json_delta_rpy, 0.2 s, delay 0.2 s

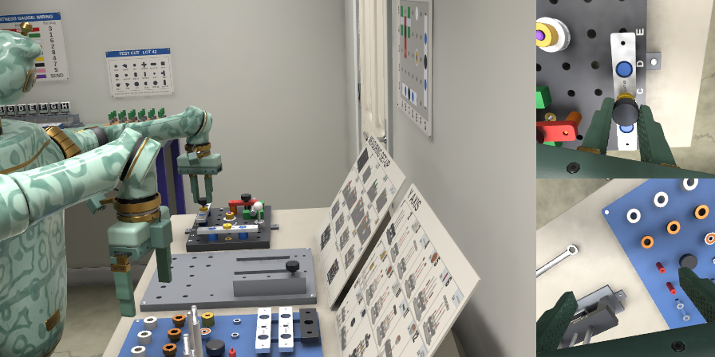R 447 -238 167, -1 0 -100, 17 99 0, 110. L 342 550 67, 1 0 -100, -99 15 -1, 26. Base. Camera 785 -1147 599, -15 95 -27, 99 14 -6

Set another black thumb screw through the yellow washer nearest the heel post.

{"left": {"position": {"x": 0.4, "y": 0.0, "z": -1.6}, "grip": 0.00}}
